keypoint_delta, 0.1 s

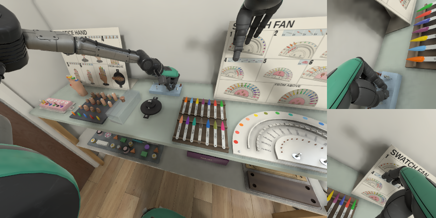R 201 147 371, 0 100 0, 41 0 91, 96, tips 15 -12 123, 21 106 124, 4 106 125, -13 107 122, -28 104 102. L 7 364 501, -1 98 20, -88 9 -47, 0, tips 15 -38 125, 17 -52 126, 6 -44 73, -10 -40 65, -21 -39 58. Camera 404, -7 71 70, 100 10 0

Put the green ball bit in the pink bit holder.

R500500500499500500499500500 L499497500500501501500501501t500496499i500501499m500500497r500500498l500500498
